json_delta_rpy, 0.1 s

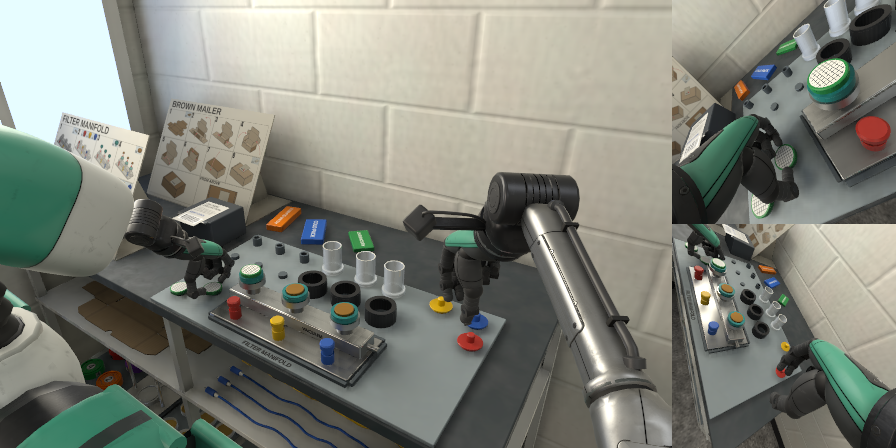R 493 -259 186, 1 0 -100, 75 66 0, 34, tips 15 22 124, 24 71 126, 6 72 125, -10 40 66, -22 39 60. L 479 252 14, 0 0 -100, -100 -3 0, 21, tips 16 -21 107, 17 -70 107, 7 -43 74, -10 -40 66, -22 -39 60. Base. Camera -7 -434 564, 71 54 -45, 59 -81 -2

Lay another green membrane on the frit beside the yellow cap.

{"left": {"grip": 0.18, "little": {"little_x": 0.0, "little_y": 0.0, "little_z": -1.1}}}
